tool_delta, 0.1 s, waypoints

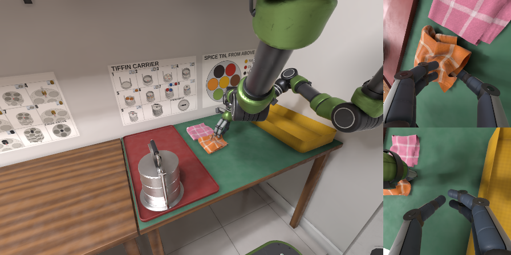R 332 436 884, -38 88 27, 76 12 64, 4, tips 0 -11 145, 12 10 146, -12 10 146. L 134 530 827, -43 86 -26, 53 48 69, 32, tips 0 25 145, 12 -24 147, -12 -24 146. Base. Camera 570, -2 50 87, 100 4 0

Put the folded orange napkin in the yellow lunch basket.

R500510494500500500501t500501500i500500500m500501501 L497510493500500500501t500500500i500499500m500499500 B500500500
